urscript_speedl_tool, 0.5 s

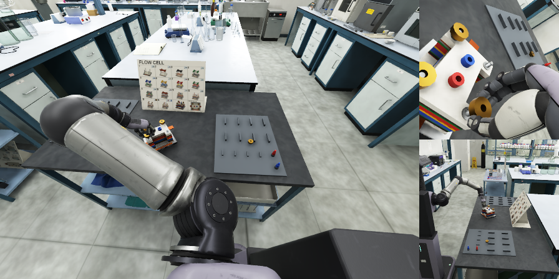R -291 492 457, 0 100 0, 93 0 37, 19, tips 12 24 104, 20 56 105, 5 56 105, -9 36 47. Base. Head -86 49. Camera 605, 0 75 66, 100 0 0

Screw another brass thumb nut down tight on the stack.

speedl(in_tool([0.000, 0.000, 0.012, 0.00, 0.00, 0.00]), a=5)
rq_move(241)
set_thumb([0.000, 0.000, 0.000])
set_index([0.000, 0.000, 0.000])
set_middle([0.000, 0.000, 0.000])
set_ring([0.000, 0.000, 0.000])
set_base([0.000, 0.000, 0.000])
set_head([0.00, 0.00])
